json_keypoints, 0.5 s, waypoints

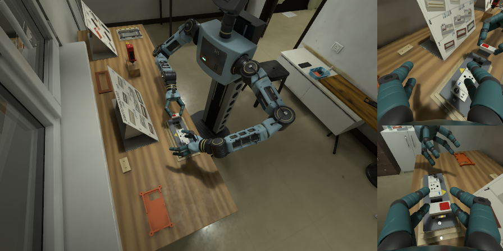R 424 97 139, 35 81 -47, 92 -40 0, 36, tips 19 -26 131, 19 26 131, -19 27 131, -19 -28 131. L 516 263 150, 36 -76 -54, -91 -42 0, 99, tips 19 58 131, 19 -58 131, -19 -58 131, -19 58 131. Base. Camera 805 606 933, -40 -42 -81, -79 60 9
{"right": {"points": [381.6, 0.3, 195.4, 398.1, 108.4, 138.8, 449.4, 86.1, 138.8], "thumb": [18.9, -26.3, 131.1], "index": [18.6, 25.8, 131.2], "middle": [-18.6, 27.5, 131.3], "ring": [-18.6, -27.6, 131.3]}, "left": {"points": [473.1, 354.9, 214.7, 462.0, 237.8, 150.4, 570.2, 288.6, 150.2], "thumb": [18.6, 57.7, 131.1], "index": [18.6, -57.9, 131.2], "middle": [-18.6, -58.2, 131.1], "ring": [-18.6, 57.9, 130.9]}, "base": [0.0, 0.0, 0.000]}

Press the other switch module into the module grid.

{"right": {"points": [378.1, 9.6, 173.2, 396.0, 117.7, 116.6, 447.2, 94.5, 116.6], "thumb": [18.9, -26.3, 130.6], "index": [18.6, 26.0, 130.6], "middle": [-18.6, -11.5, 113.3], "ring": [-18.6, 11.3, 113.3]}, "left": {"points": [473.0, 354.4, 214.9, 461.9, 237.3, 150.6, 569.9, 287.9, 150.5], "thumb": [18.6, 57.9, 131.1], "index": [18.6, -58.0, 131.5], "middle": [-18.6, -58.9, 131.0], "ring": [-18.6, 58.8, 131.0]}, "base": [0.1, 0.1, 0.000]}
